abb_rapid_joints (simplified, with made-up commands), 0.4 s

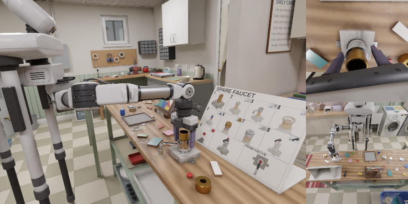R joints 71 103 -97 86 -77 85 -12, 744 -273 68, -1 0 -100, 43 -90 0, 75. Torso joints 623. Base. Camera 465 -913 439, 22 94 -26, 97 -24 -6
MoveAbsJ [70.9,102.6,-96.7,85.7,-76.9,84.9,-11.8], v10, fine, tool0;
g_MoveTo 74.5;
Set_torso [622.8];
Set_base [0.0,0.0,0.0];

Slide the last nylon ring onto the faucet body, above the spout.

MoveAbsJ [70.9,104.0,-95.5,85.1,-75.6,86.5,-12.3], v50, fine, tool0;
